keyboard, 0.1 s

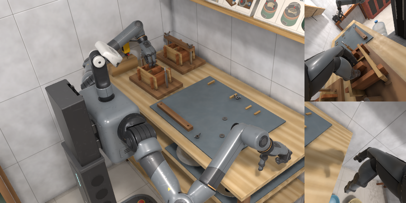R 350 1043 924, 0 100 0, 93 0 37, 90, tips 16 -8 123, 28 97 126, 6 101 125, -13 41 67. L -139 1040 1761, 5 100 -1, -56 3 83, 13, tips 17 -32 124, 25 -62 124, 6 -62 125, -14 -43 56. Base. Camera 1163, -7 60 80, 99 12 0

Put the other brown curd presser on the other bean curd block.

L> thumb 0 3 1 index 0 -2 1 middle 0 -2 1
